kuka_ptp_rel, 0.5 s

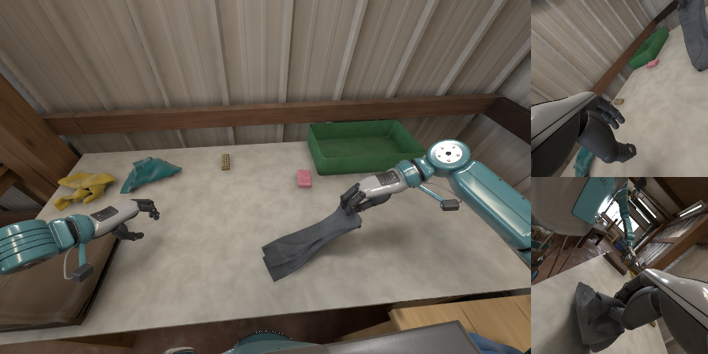R joints 16 55 -12 101 108 -80 -72, 381 -273 182, 2 31 -95, 6 95 31, 0, tips 17 42 122, 22 57 125, 5 56 125. L joints 68 77 -97 118 33 -16 41, 435 264 143, 21 -15 -97, -79 56 -26, 41, tips 15 -19 125, 21 -74 125, 4 -74 125. Torso joints 379. Base. Head -8 48. Camera 123 -11 633, 66 -9 -74, -14 -99 0

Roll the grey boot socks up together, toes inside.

R: PTP_REL {A1 -1.87, A2 3.03, A3 5.23, A4 0.06, A5 5.92, A6 -2.21, A7 -0.64}
L: GRIP(40.3)
